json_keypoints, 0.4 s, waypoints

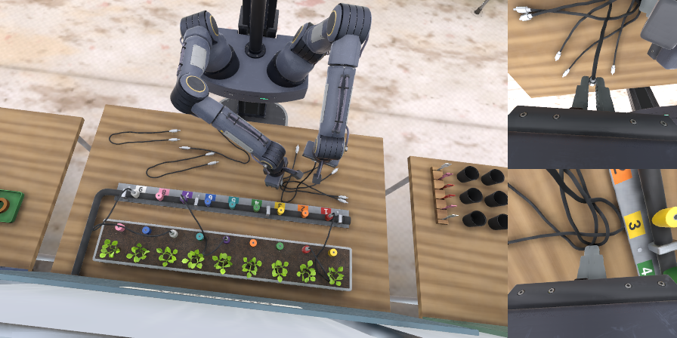R 519 152 850, 6 23 -97, 96 -27 0, 0. L 463 262 985, -25 7 -97, -27 -96 0, 10. Base. Camera 891 38 1957, -35 1 -94, -10 99 5
{"right": {"points": [511.1, 124.1, 966.5, 509.3, 154.3, 850.0, 528.5, 148.8, 850.0]}, "left": {"points": [492.8, 253.3, 1100.5, 458.8, 247.7, 984.6, 466.9, 276.8, 984.7]}, "base": [0.0, 0.0, 0.000]}

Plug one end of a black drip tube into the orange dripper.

{"right": {"points": [511.1, 124.5, 936.2, 509.5, 154.9, 819.7, 528.8, 149.4, 819.7]}, "left": {"points": [493.0, 253.2, 1100.2, 460.4, 252.5, 984.3, 465.7, 271.8, 984.4]}}
